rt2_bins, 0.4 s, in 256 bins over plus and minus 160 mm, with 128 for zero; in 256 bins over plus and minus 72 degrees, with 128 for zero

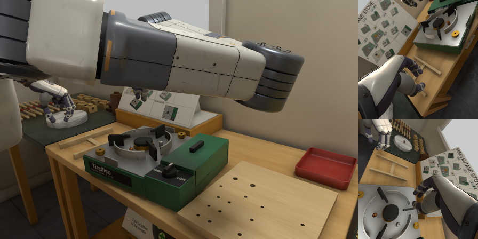R 510 -92 996, 4 3 -100, 64 76 5, 15, tips 15 32 124, 24 61 126, 6 61 125, -10 40 66, -22 39 59. L 429 186 917, -1 0 -100, -71 70 0, 24, tips 15 -28 124, 24 -67 125, 6 -67 125, -10 -40 66, -22 -39 60. Base. Camera -119 -509 1186, 85 40 -34, 41 -91 -3

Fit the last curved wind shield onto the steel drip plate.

0 99 44 129 126 129 128 216 128 128 128 128 128 128 128 128 128 128 128 128 128 128 128 128 128 128 128 128 128 191 128 128 128 128 128 128 128 128 128 128 128 128 128 128 128 128 128 128
